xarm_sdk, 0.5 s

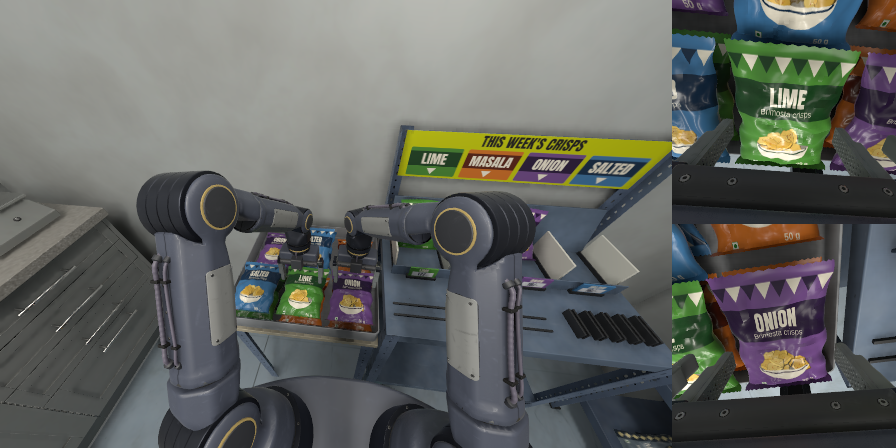R 437 -11 919, -19 0 -98, -6 -100 1, 110. L 438 161 908, -19 0 -98, -1 -100 0, 110. Base. Camera 55 10 1542, 71 7 -70, 10 -99 0
right.set_servo_cartesian([437.1, -10.8, 919.4, 179.5, 10.7, -3.5])
right.set_gripper_position(848)
left.set_servo_cartesian([438.4, 160.5, 908.5, 179.9, 11.0, -0.6])
left.set_gripper_position(847)
base.move(0.0, 0.0, 0.0)

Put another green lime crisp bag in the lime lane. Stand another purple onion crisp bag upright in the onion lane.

right.set_servo_cartesian([436.6, -4.6, 908.7, 179.9, 11.3, -3.4])
left.set_servo_cartesian([438.4, 160.2, 908.6, 180.0, 11.0, -0.6])
